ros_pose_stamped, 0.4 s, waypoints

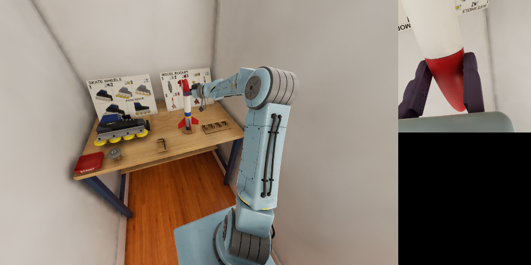R 693 5 285, 68 67 -29, -70 71 0, 37. Camera 19 158 617, 70 -24 -67, -32 -95 0
pose: {position: {x: 0.6933, y: 0.0048, z: 0.2850}, orientation: {x: -0.308, y: 0.743, z: 0.225, w: 0.550}}
gripper: {position: 0.0374}

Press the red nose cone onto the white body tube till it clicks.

pose: {position: {x: 0.6933, y: 0.0050, z: 0.2849}, orientation: {x: -0.308, y: 0.744, z: 0.225, w: 0.549}}
gripper: {position: 0.0535}
